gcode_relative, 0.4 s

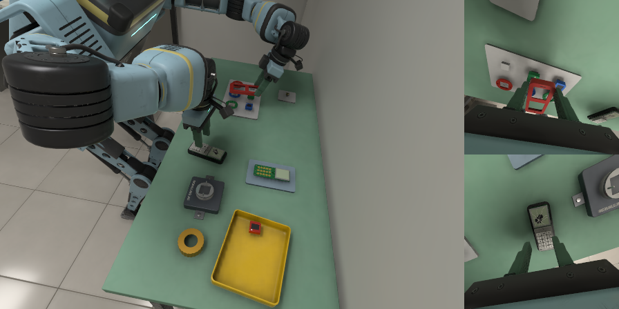R 398 -197 817, 5 2 -100, -18 -98 -3, 42. L 530 87 831, -37 -4 -93, 11 -99 -1, 50. Base. Camera 527 -682 1313, -5 66 -75, 98 17 9

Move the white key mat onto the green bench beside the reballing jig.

T1 G91 G1 X-3.2 Y-5.9 Z-5.9 A-0.9 B1.9 C-0.7 S41.8
T2 G91 G1 X0.0 Y0.0 Z0.0 A0.0 B0.0 C0.0 S44.1
